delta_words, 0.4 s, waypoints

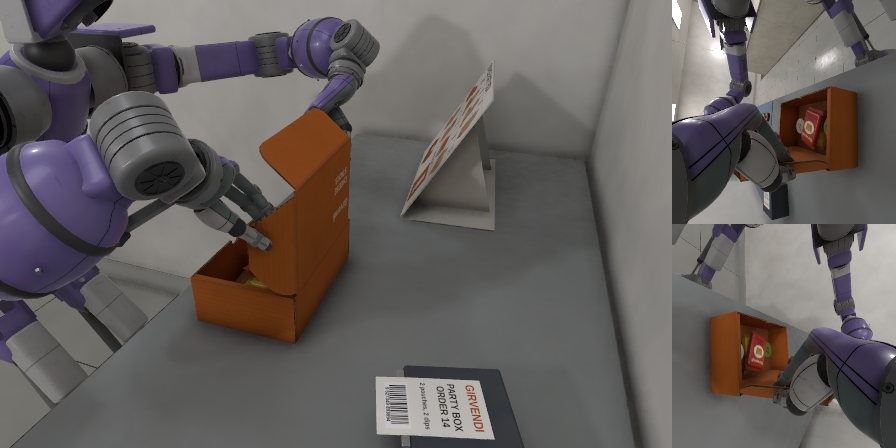R -94 303 532, 58 79 21, -34 1 94, 0, tips 14 32 123, 20 43 123, 2 49 125, -12 54 120. L 4 302 809, 33 78 -53, 86 -1 51, 0, tips 15 -32 123, 19 -44 123, 3 -49 125, -13 -52 121. Base. Camera 1336, 0 47 88, 100 0 0

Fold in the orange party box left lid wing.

R left 12 away 15 cw 18 tipright 1t505525490i499487493m503490494r500499500 L left 19 near 4 tipnear 1 ccw 17t503476491i500512494m501509495r500501500
